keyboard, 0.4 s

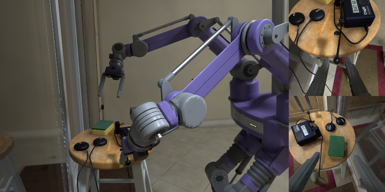R -160 226 924, -15 76 -63, -97 0 23, 80. L -48 354 590, -25 76 60, 92 0 39, 35. Camera 1110, 0 25 97, 100 0 0

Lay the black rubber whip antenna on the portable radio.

L> a2 f7 w5 x6
